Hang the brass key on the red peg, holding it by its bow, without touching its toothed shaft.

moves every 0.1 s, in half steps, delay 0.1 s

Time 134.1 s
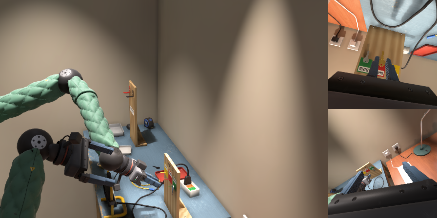C520 R465625463585544529515532407110e398692366 L497683535577560520473503596019e391604624

hold
L499496503
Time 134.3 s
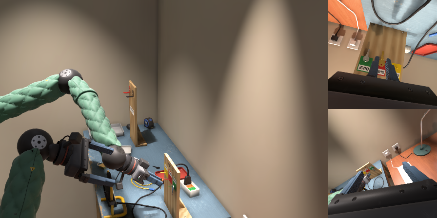C520 R466625463585544529515532407110e398692366 L499683535577560520473503596019e391605623

hold
hold
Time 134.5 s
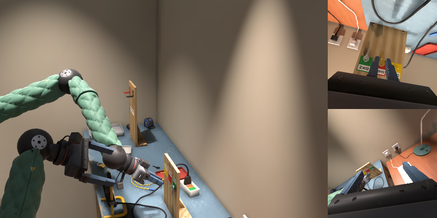C520 R465625463585544529515532407110e398692366 L499683535578560520473503596019e391605623

hold
L501498502
L504498503
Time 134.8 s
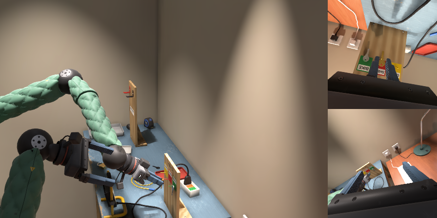C520 R465625463585544529515532407110e398692366 L500683536578560520473503596019e391605623

L504498504
L504498504
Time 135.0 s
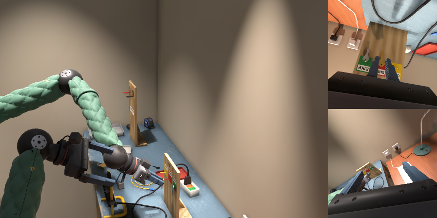C520 R465625463585544529515532407110e398692366 L500683536578560520473503596019e391605623

L506498504
L506498504
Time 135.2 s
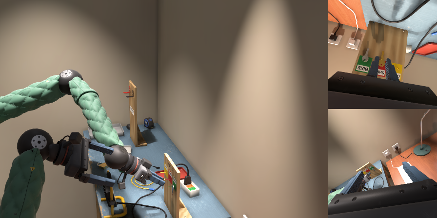C520 R466625463585544529515532407110e398692366 L501683536577560520473503596019e391605623

L506498504
L509498504
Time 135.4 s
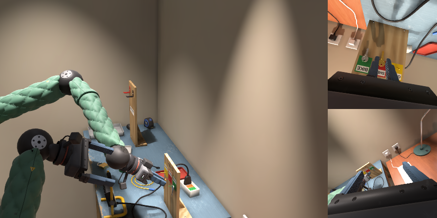C520 R465625463585544529515532407110e398692366 L502683536577560520473503596019e391606623

L510498506
L509498504
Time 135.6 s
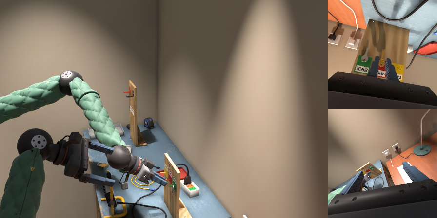C520 R465625463585544529515532407110e398692366 L504684537577560520473503596019e392606623

hold
L498496501
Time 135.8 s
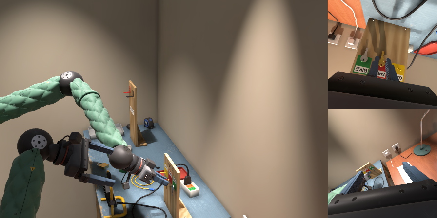C520 R466625463585544529515532407110e398692366 L505684537577560520473503596019e392607623

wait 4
L497496504
hold
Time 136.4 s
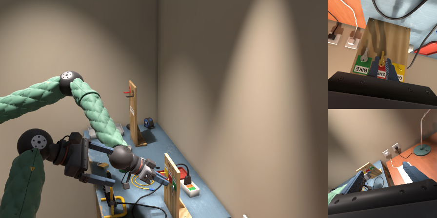C520 R465625463585544529515532407110e398692366 L505684537578560520473503596019e392607623

hold
hold
L497496499500500500519
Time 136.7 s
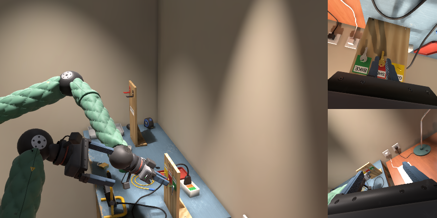C520 R465625463585544529515532407110e398692366 L505684538578560520473503596019e392607623

hold
hold
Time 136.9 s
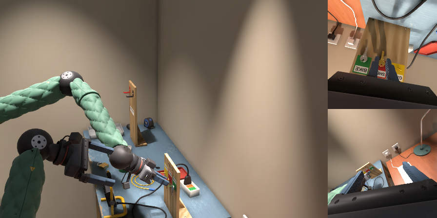C520 R465625463585544529515532407110e398692366 L505684537577560520473503596019e392607623

hold
hold
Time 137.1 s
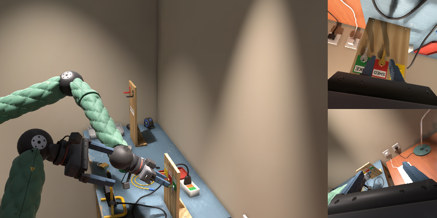C520 R465625463585544529515532407110e398692366 L505684537577560520473503596038e392607623

hold
L490492498
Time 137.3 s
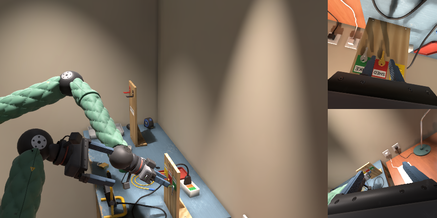C520 R465625463585544529515532407110e398692366 L505684537577560520473503596038e392607623

L478482496
L461468490
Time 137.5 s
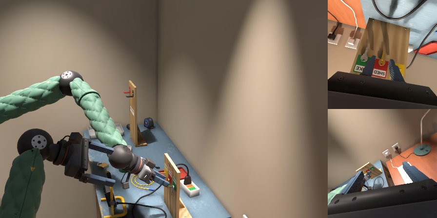C520 R466625463585544529515532407110e398692366 L504683537577560520473503596038e392606623

L448458486
L442452482
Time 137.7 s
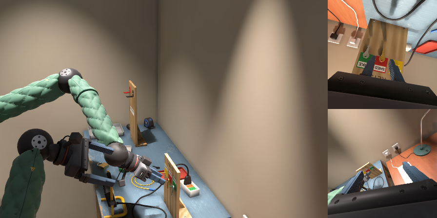C520 R466625463585544529515532407110e398692366 L501680536578560520473503596038e390604624

L442446482
L447452484
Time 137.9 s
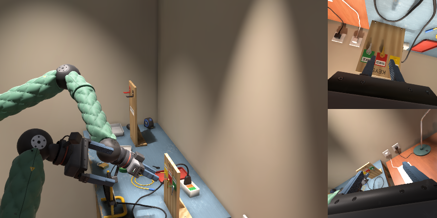C520 R465625463585544529515532407110e398692366 L493674534578560520473503596038e388599625

L459464490
L474476493
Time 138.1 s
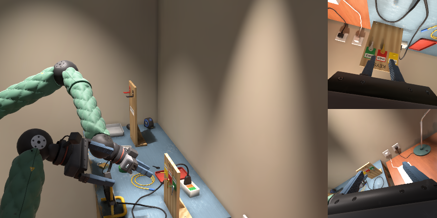C520 R465625463585544529515532407110e398692366 L488669532578560520473503596038e386595625

hold
hold
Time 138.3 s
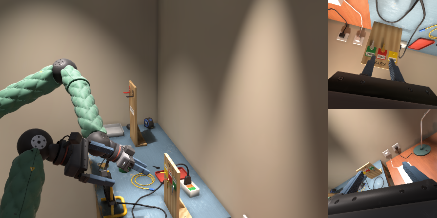C520 R465625463585544529515532407110e398692366 L486667532578560520473503596038e385593626

hold
hold
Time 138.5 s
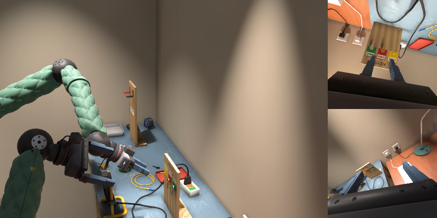C520 R466625463585544529515532407110e398692366 L486668532577560520473503596038e385593626

hold
hold
